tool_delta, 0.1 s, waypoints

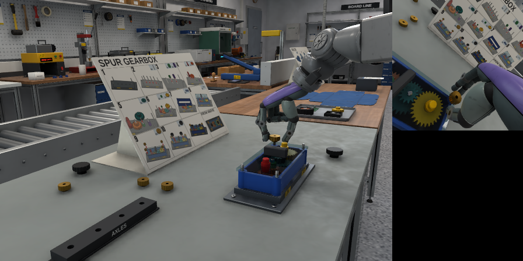R 186 212 747, 2 100 0, -84 1 54, 30, tips 15 25 122, 24 70 123, 7 69 123, -8 32 77, -18 32 69. Base. Camera 1137, -1 25 97, 100 2 0

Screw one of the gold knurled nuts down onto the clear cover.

R500501498498501424501t500500500i500500500m500500499l500501502 B500500500
